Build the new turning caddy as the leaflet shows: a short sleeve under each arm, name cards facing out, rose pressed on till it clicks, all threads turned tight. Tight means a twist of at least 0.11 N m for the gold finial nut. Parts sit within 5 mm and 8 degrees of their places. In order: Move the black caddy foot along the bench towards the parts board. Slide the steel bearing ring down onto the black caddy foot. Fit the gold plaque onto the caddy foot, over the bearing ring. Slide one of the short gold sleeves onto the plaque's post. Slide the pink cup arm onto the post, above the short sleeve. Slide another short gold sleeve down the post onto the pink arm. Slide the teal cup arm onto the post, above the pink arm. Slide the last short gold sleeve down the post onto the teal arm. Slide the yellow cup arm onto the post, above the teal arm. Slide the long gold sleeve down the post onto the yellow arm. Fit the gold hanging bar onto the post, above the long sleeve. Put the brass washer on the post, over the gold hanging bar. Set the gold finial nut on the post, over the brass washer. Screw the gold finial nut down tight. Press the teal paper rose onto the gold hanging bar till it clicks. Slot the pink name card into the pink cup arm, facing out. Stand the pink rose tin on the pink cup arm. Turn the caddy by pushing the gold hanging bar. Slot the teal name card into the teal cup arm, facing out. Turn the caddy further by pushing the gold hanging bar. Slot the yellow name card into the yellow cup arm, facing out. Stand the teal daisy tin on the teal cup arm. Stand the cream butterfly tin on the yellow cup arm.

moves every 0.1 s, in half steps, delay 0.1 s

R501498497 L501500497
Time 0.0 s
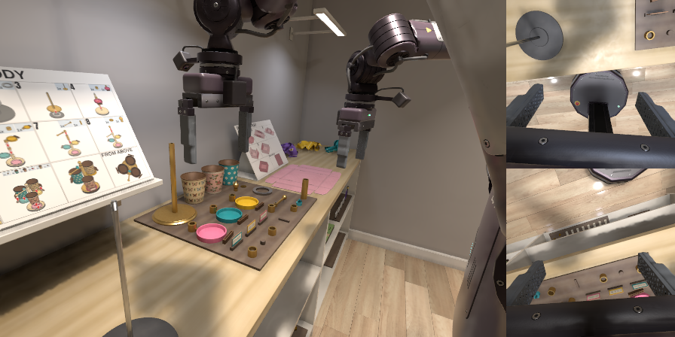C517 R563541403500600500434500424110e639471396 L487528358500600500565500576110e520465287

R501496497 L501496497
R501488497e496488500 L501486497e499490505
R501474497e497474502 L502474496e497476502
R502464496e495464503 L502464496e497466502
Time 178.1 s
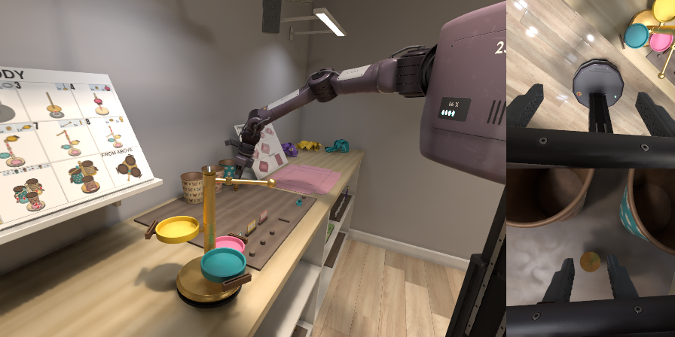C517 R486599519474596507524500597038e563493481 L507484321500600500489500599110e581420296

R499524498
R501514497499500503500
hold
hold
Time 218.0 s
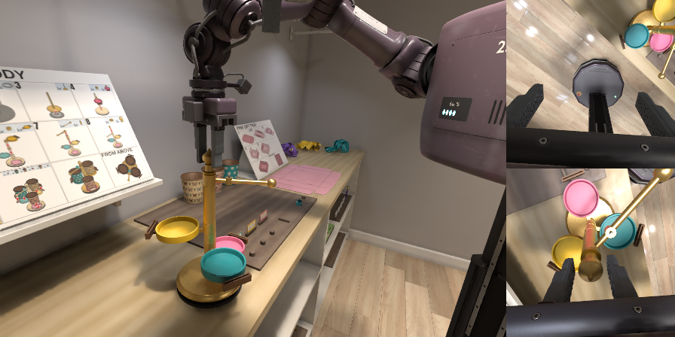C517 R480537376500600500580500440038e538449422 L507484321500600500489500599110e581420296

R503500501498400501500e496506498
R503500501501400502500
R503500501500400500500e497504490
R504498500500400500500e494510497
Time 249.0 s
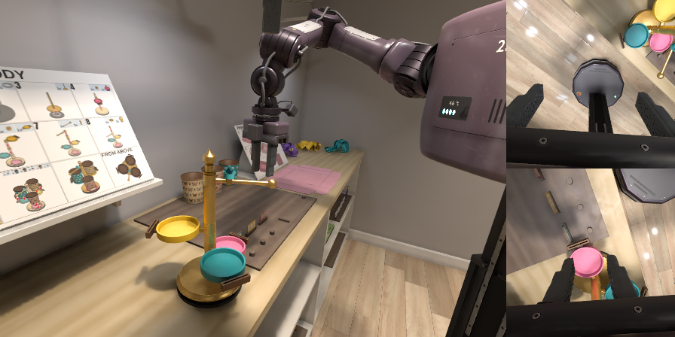C517 R510552407499600500571500430038e550455461 L507484321500600500489500599110e581420296

R521568576502480499500e524558553
R509572578500482500500e526560548
R496572576500482500500e524562541
R487570577500482500500e521564532
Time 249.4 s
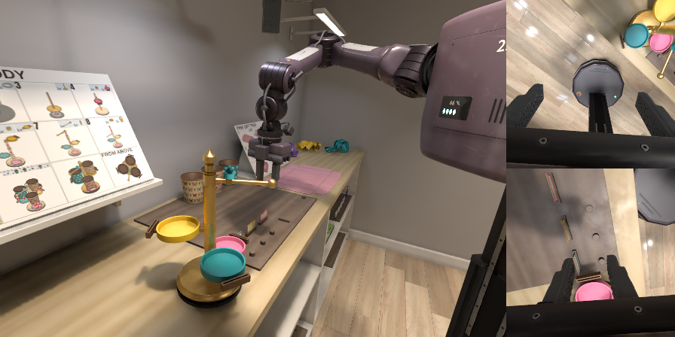C517 R513568424500600500581500441038e557467474 L507484321500600500489500599110e581420296

R486570575501484502500e519558524
R495572575501486502500e522554522
R507568568501490502500e523546519
R516562558e520532514
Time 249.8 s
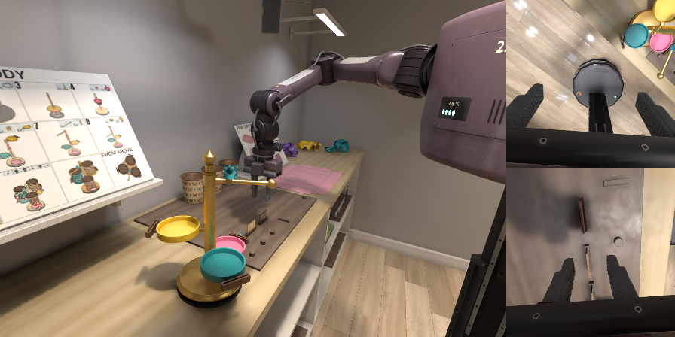C517 R511585441500600500587500451038e563480481 L507484321500600500489500599110e581420296

R519546544501498502500e515522510
R516528528e510518506
R510514513e504512502
Re499508498
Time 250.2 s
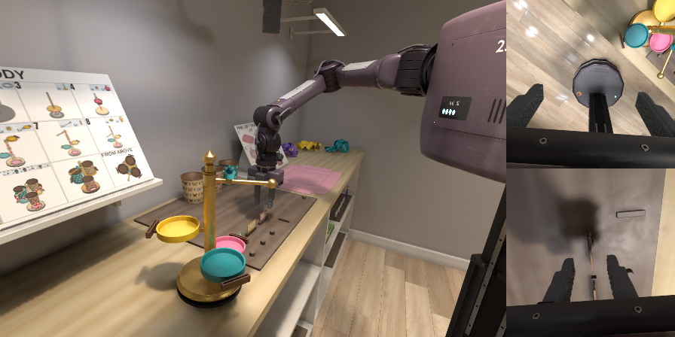C517 R514594450499600500588501452038e568486484 L507484321500600500489500599110e581420296

hold
hold
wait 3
R502496496
hold
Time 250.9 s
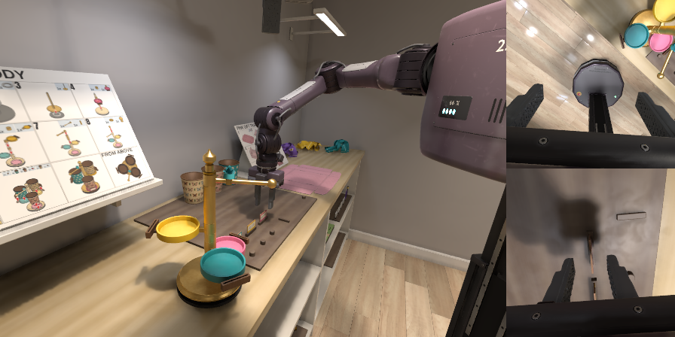C517 R514594450499600500588501452038e569487484 L507484321500600500489500599110e581420296

R501498497
hold
hold
R503508498
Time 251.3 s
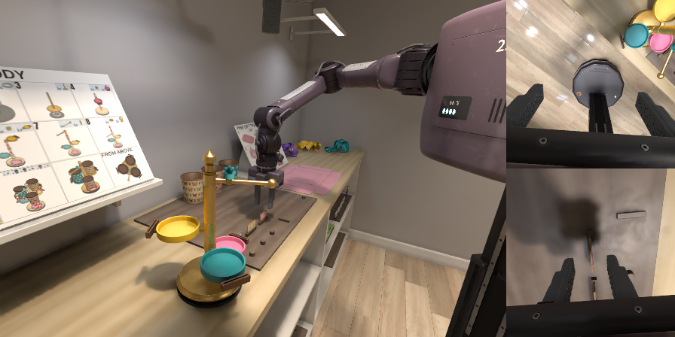C517 R514594450499600500588501452038e568487484 L507484321500600500489500599110e581420296

R502520496501500497500
R502532496
R501538497
R502534499
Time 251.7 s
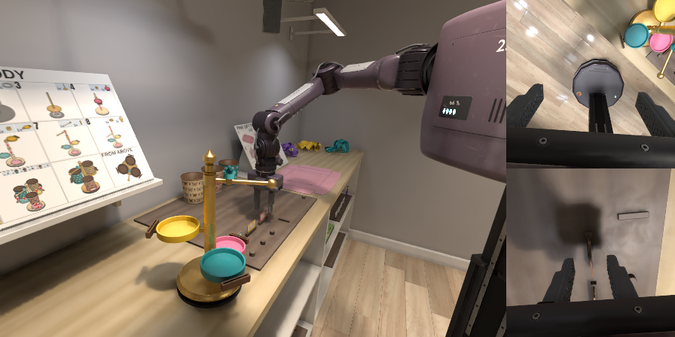C517 R514599450501600500588500452038e566488483 L507484321500600500489500599110e581420296

R504524500
R504510500
R503502498
hold
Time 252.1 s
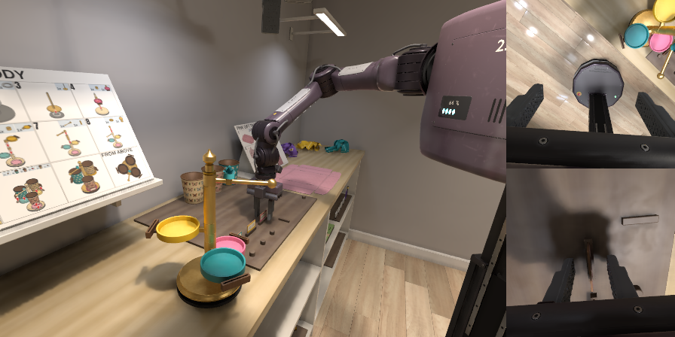C517 R514605450501600500588500452038e564490482 L507484321500600500489500599110e581420296

hold
R502496499501500502462
hold
hold
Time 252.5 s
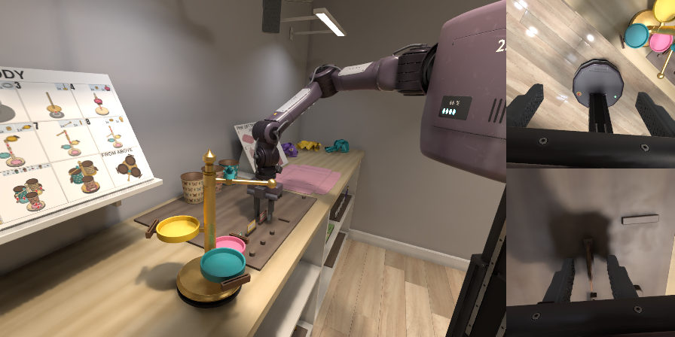C517 R514605450500600501588500452038e564490482 L507484321500600500489500599110e581420296

hold
hold
hold
hold
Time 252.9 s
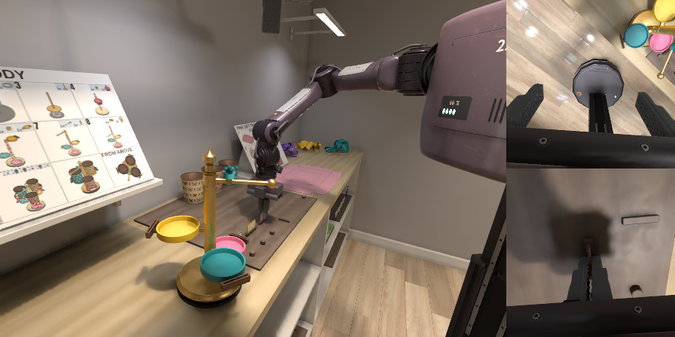C517 R514605450500600501588500452002e564490482 L507484321500600500489500599110e581420296

R503488498
R503474498
R502458496500498500500
R500448493500494500500
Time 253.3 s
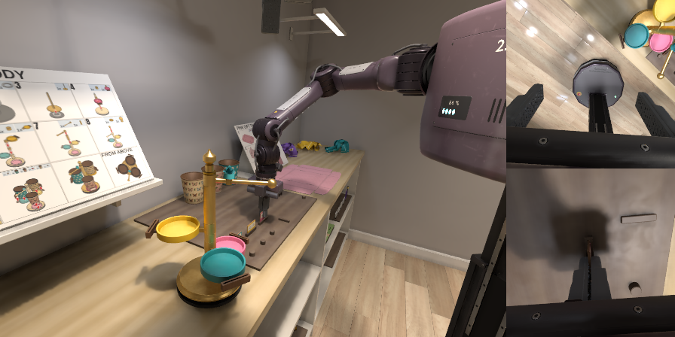C517 R514603450500600501588501452001e565489482 L507484321500600500489500599110e581420296

R496454486500484500500
R494468478500476500500e484488493
R491480473500470500500e477488488
R491488468500466500500
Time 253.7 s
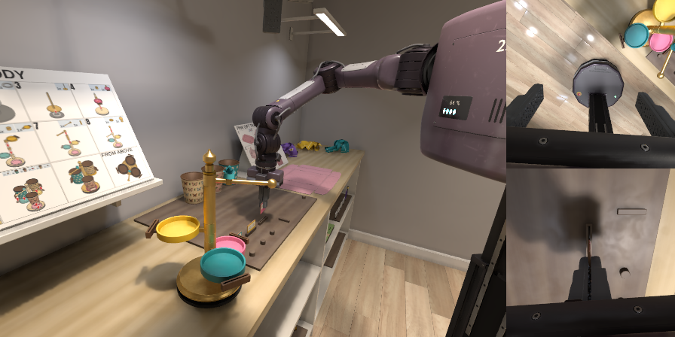C517 R513593447500600500593500462001e566486483 L507484321500600500489500599110e581420296

R493492469500464500500
R491494468500462500500
R491494468500462500500
R493494469500464500500
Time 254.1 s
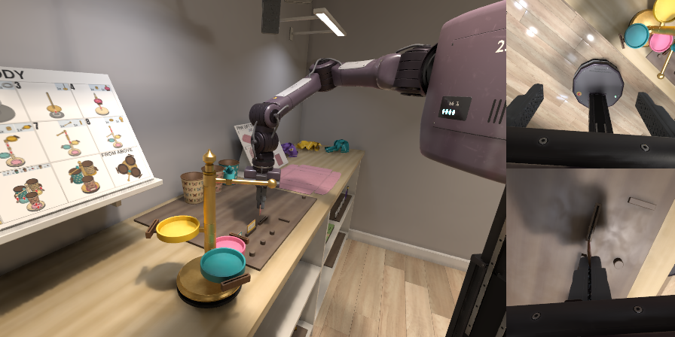C517 R510591440500600500599500489001e562485480 L507484321500600500489500599110e581420296

R492494470500464500500
R491494468500464500500
R491494468500464500500e471492475
R491494468500464500500e472492477
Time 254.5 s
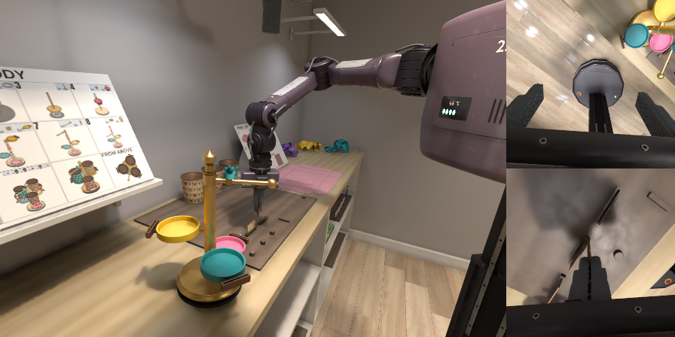C517 R508590434500600500598500518001e557485477 L507484321500600500489500599110e581420296

R491494468500462500500e473494478
R491494468500462500500e474494476 Le492500502
R492496467501464502500e474492476
R493496469501464502500 Le493506509
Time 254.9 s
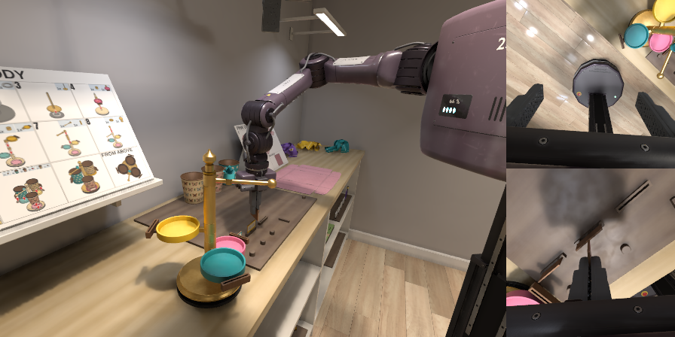C517 R505590427500600500589500546001e551483472 L507483321500600500489500599110e581420295

R491494468498464501500
R492494470500464500500
R491492468500464500500
R492496470500464500500e476490470
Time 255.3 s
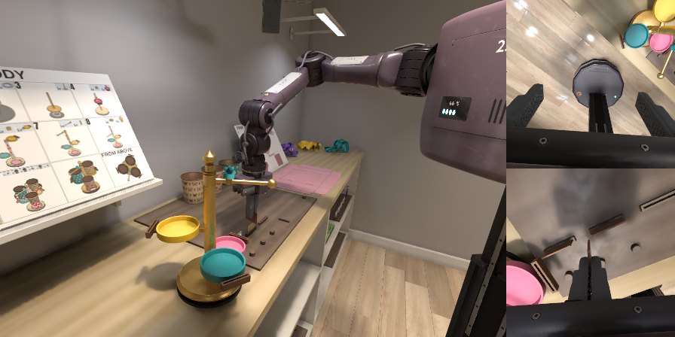C517 R503589420500600500573500569001e547482467 L507484321500600500489500599110e581420296

R493496472500468500500
R495496475500474500500
R497496483500482500500
R499496491500488500500
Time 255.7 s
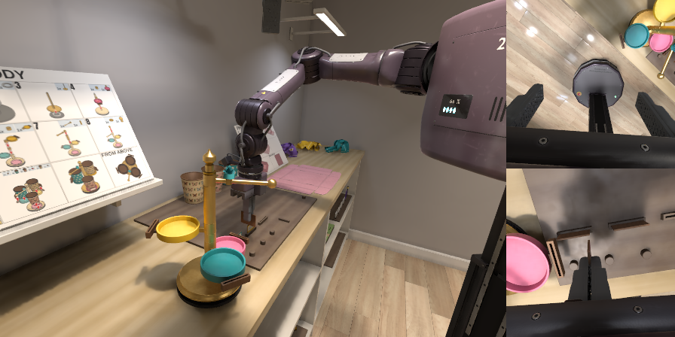C517 R501588414500600500554500584001e543480462 L507484321500600500489500599110e581420295

R501498495
hold
hold
hold
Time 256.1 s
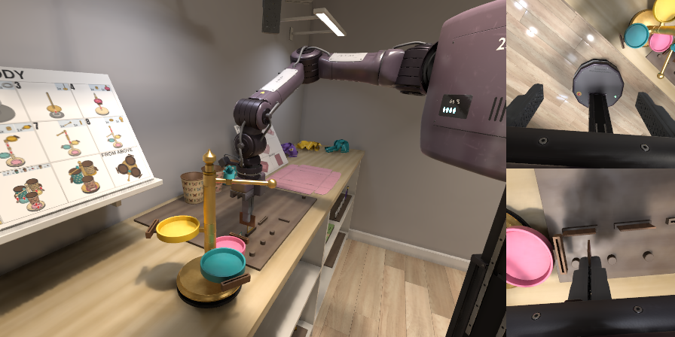C517 R500588413500600500549500587001e542480461 L507484321500600500489500599110e581420295

R500498493501500502500
R495498484502500503500
R489500474503498505500
R485502467504498507500
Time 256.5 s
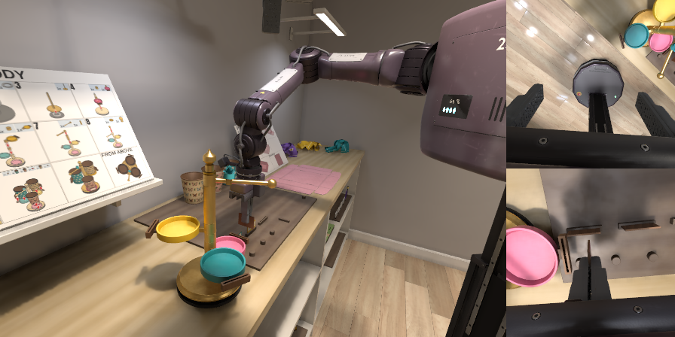C517 R499588411498600501549500587001e541480460 L507484321500600500489500599110e581420295

R484502465502500508500
R486502471501500506500
R493506483502500503500
R499510494
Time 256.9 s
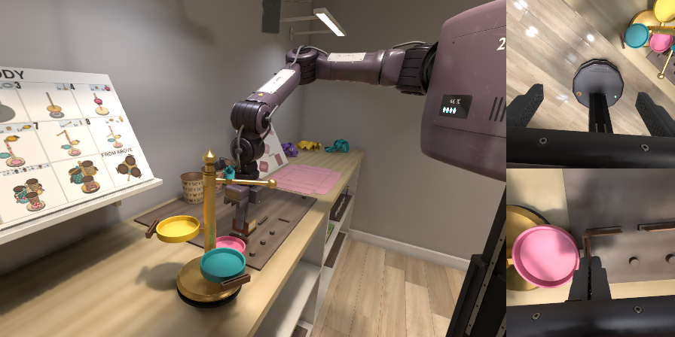C517 R496589404494600503548500588001e538481454 L507484321500600500489500599110e581420295

R503510498
R503506498
hold
R501500497
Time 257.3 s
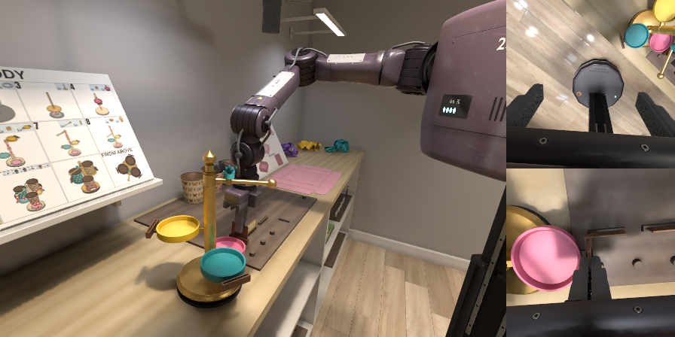C517 R496591404494600503548500588001e537482453 L507484321500600500489500599110e581420295

R500502496
hold
R501500497
R502498496
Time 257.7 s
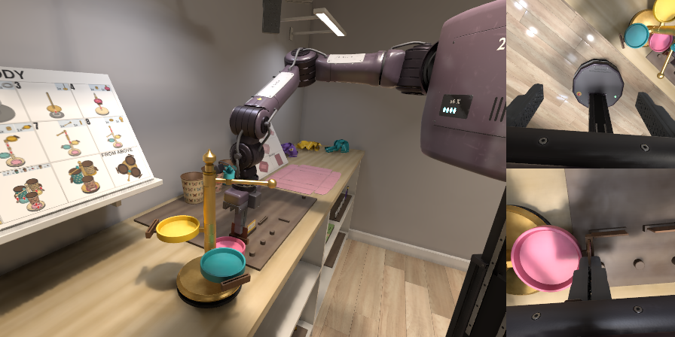C517 R495592404494600503548500588001e537483452 L507484321500600500489500599110e581420295

R505498497
hold
R504500500498498497500
R504502500496498493500
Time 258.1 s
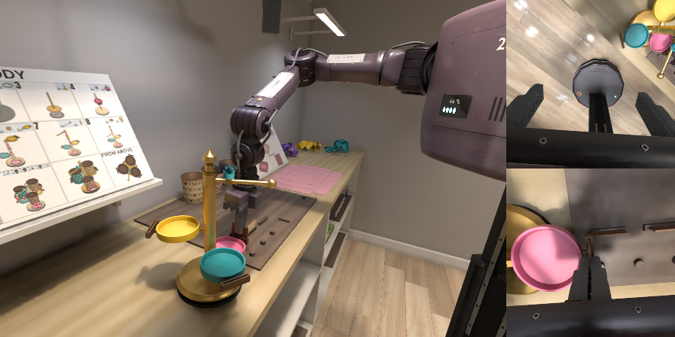C517 R496592403494600503548500588001e537483452 L507484321500600500489500599110e581420295

R502504499496500493500
R500506500496500493500
R500506500
R502506499
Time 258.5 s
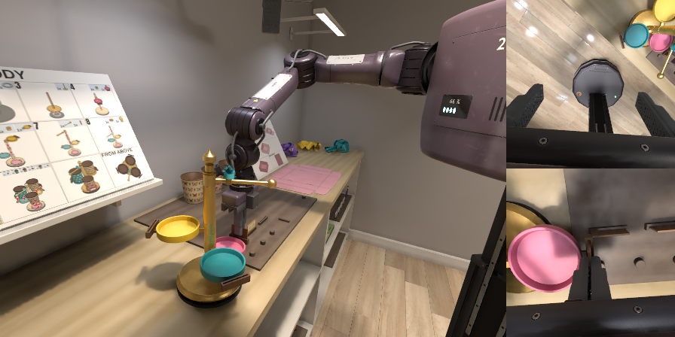C517 R495593404499600500548500588001e537484452 L507484321500600500489500599110e581420295

R504504500
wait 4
R503500501
R504500502
hold
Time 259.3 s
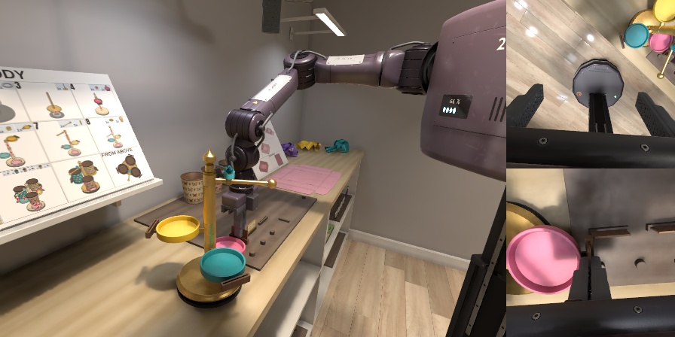C517 R496594404499600500548501588001e537485452 L507484321500600500489500599110e581420295

hold
R503500501500500500537
hold
hold
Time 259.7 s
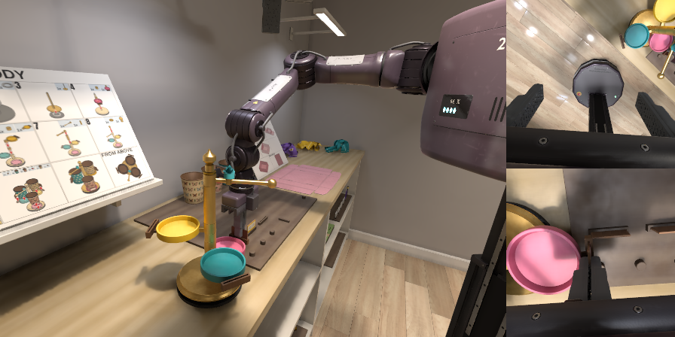C517 R495594404499600500548501588001e537485452 L507484321500600500489500599110e581420295

hold
R503498501
hold
hold
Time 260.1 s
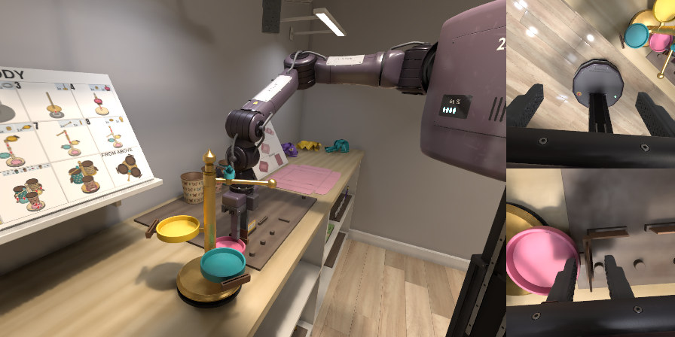C517 R496594404499600500548501588033e537485452 L507484321500600500489500599110e581420295

hold
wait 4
R501498497
hold
hold
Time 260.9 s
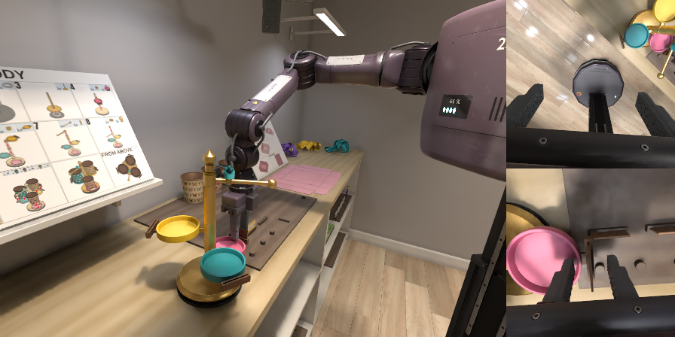C517 R495594404499600500548501588038e537485452 L507484321500600500489500599110e581420295

hold
R503488498500500500540
R503474501500500500540
R502456503500500500540e503474501
R501444509503500501540
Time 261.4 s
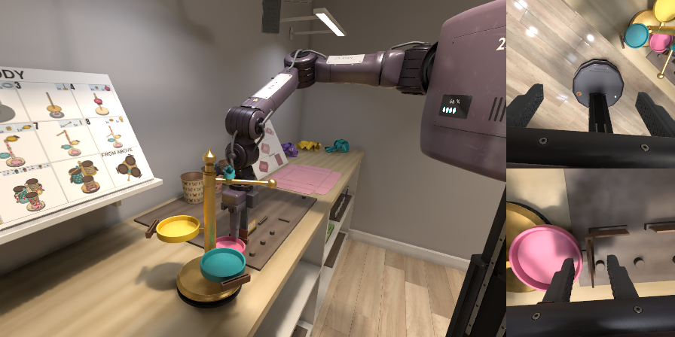C517 R495593404499600500548501588038e537483453 L507484321500600500489500599110e581420295

R492450530503500505540
R486466555505500509540
R481484578507500512536
R474494594509500516500
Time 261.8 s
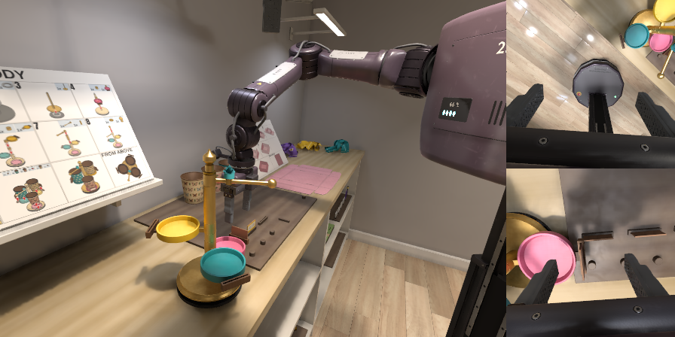C517 R493582411495600502548500588078e541477458 L507484321500600500489500599110e581420296

R471496601510500517500e536512549
R472494602510500517500e537516548
R472494602510500517500e541520546
R471494601510500517500
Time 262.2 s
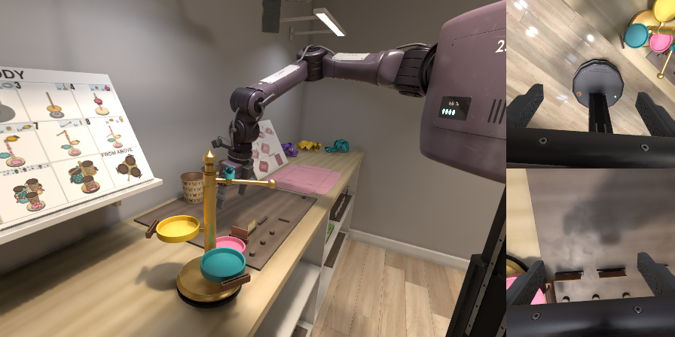C517 R487581433483598509548500588110e549479469 L507484321500600500489500599110e581420296

R474494601510500517500
R471492601509500520500
R472494602511500519500
R472494602510500517500
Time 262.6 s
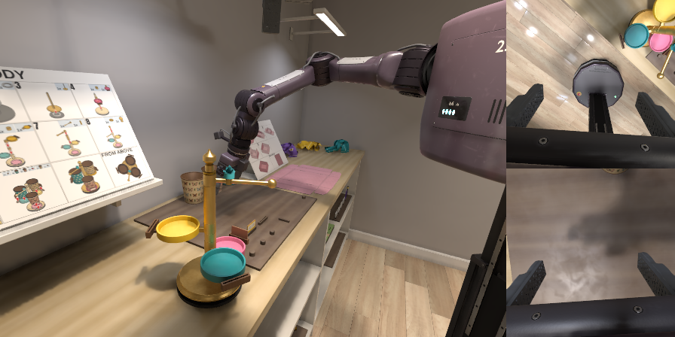C517 R480580456470594516547501588110e559481478 L507484321500600500489500599110e581420296

R473492600510500517500
R474492601510502517500
R474492601508502518500
R473492600509500520500
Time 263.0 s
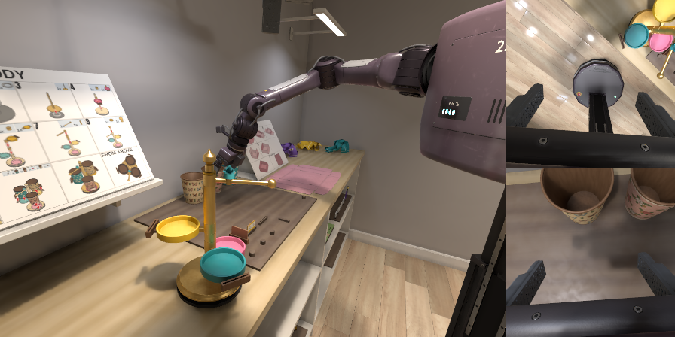C517 R473579479458588523548500588110e566483483 L507484321500600500489500599110e581420296

R473490600511500519500
R473490597510500517500
R476492586509500516500
R481492571506500515500
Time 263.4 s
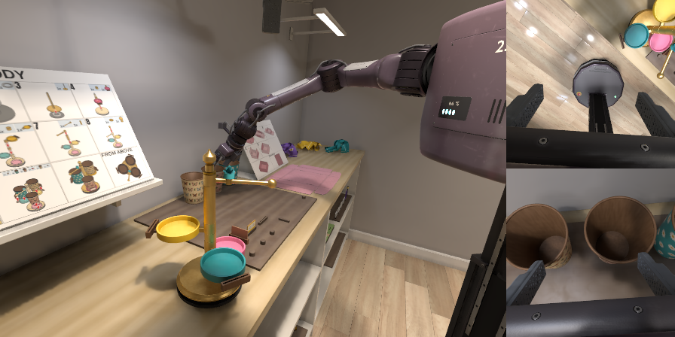C517 R466578502447580529548500588110e570486485 L507484321500600500489500599110e581420295

R486492548504498511500
R493494527
R499496510502500503500
hold
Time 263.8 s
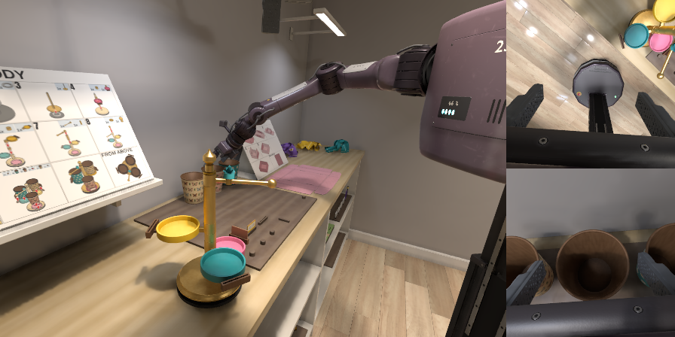C517 R462577515441575531547500588110e570487485 L507484321500600500489500599110e581420295

hold
hold
hold
R499506498
R496516498499500498500
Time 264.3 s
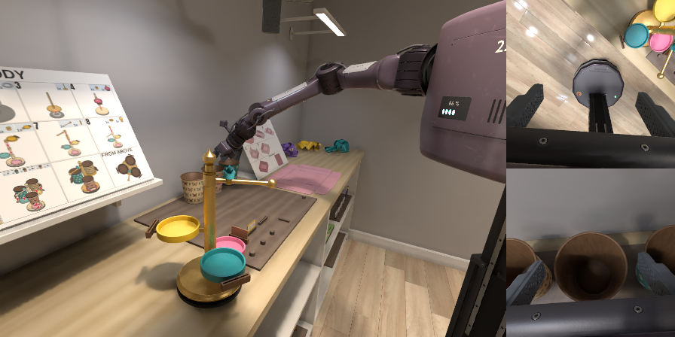C517 R462577515440574532548500588110e570488485 L507484321500600500489500599110e581420295

R496526500
R494534501
R494530501
R497518499
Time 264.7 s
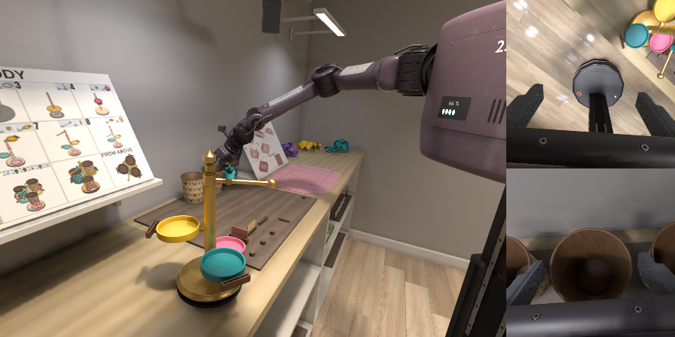C517 R461583516441575531548500588110e565490483 L507484321500600500489500599110e581420295

R502508499
hold
hold
hold
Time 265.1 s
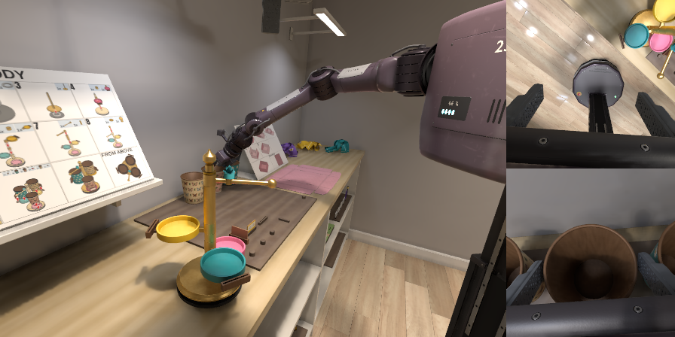C517 R460587516441575531548500588110e563492481 L507484321500600500489500599110e581420295

hold
hold
R502496496
R502494496
hold
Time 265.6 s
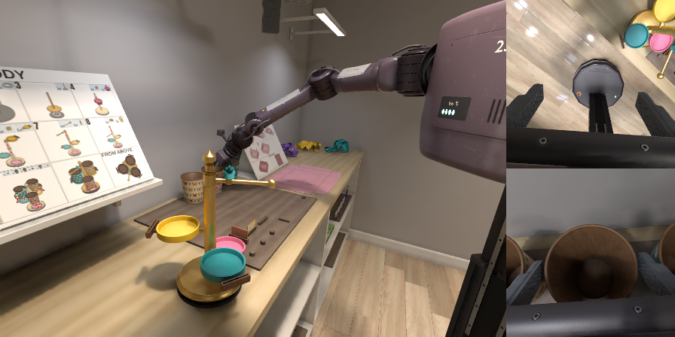C517 R460586516441575531548500588110e563492481 L507484321500600500489500599110e581420295

hold
hold
R503498498502502499460
R503498498502502499460
R502496499500500500460
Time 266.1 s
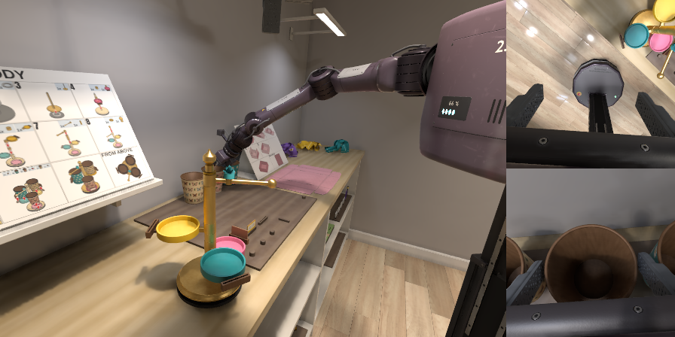C517 R460586516442575532548500588110e563492481 L507484321500600500489500599110e581420295

R503496498500500500460
R502496496500500500460
R503496498500500500490
R503490498501500502490
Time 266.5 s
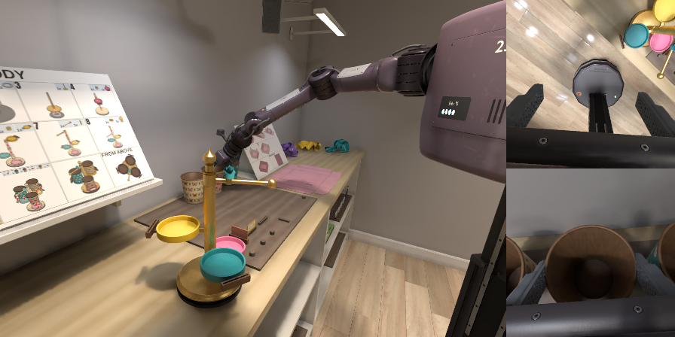C517 R460586516442575532548500588095e563492481 L507484321500600500489500599110e581420295

R503480498501500502490
R502458496
R506434494500498500500
R513420483500496500500
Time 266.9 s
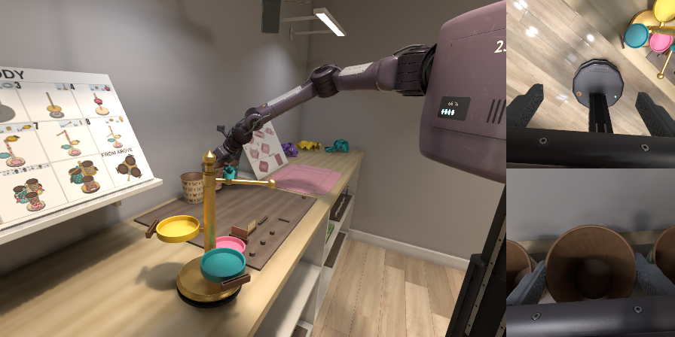C517 R460580515441574532548500588095e565490483 L507484321500600500489500599110e581420295

R526418466500494500500
R538430443500490500500
R551454421499486498500
R558474408500482500500
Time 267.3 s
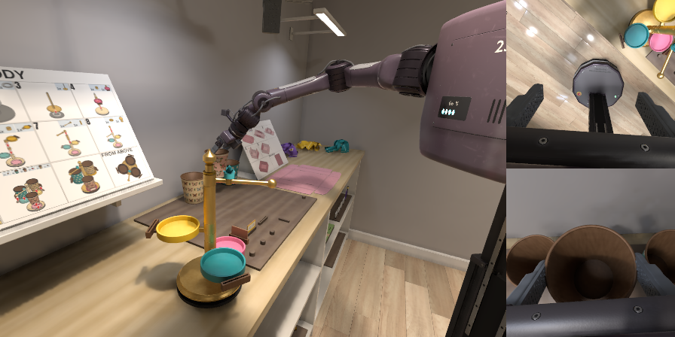C517 R466564506439574529542500591095e578485489 L507484321500600500489500599110e581420295

R560486405500480500500
R560492405500480500500
R563494405500480500500
R564496404497480499500
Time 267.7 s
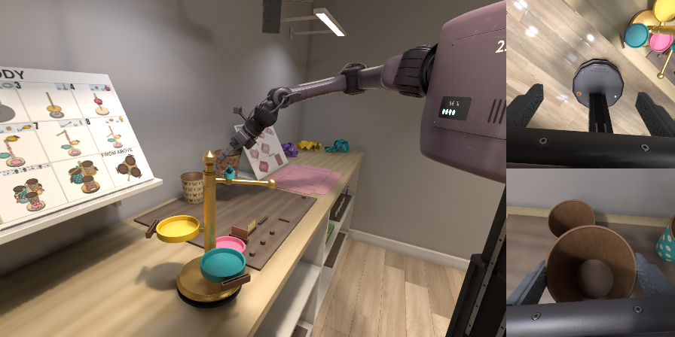C517 R479561485436574520529499596095e593487492 L507484321500600500489500599110e581420296

R563494403497478499500
R563492403500476500500e542510501
R564492404500474500500e543516498
R563488403500470500500e540512497
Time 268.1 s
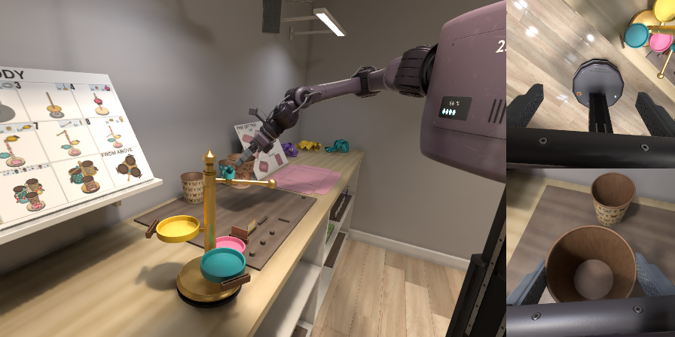C517 R491560467434574510514500599095e604489493 L507484321500600500489500599110e581420296

R562488401500466500500
R555490408499466498500
R540490418499468498500
R521494421500472500500
